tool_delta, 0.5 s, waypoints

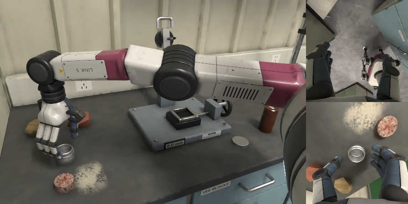R -248 435 552, 2 100 1, -37 2 -93, 72, tips 0 -45 145, 23 44 147, 0 44 146, -23 44 147. L -224 420 45, 1 100 0, 37 0 93, 126, tips 0 76 145, 23 -74 147, 0 -74 147, -23 -74 147. Camera 503, 2 47 88, 100 -3 0

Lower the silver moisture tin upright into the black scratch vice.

R496500510499499500490t500505500i500495500m500495500r500495500 L500500501
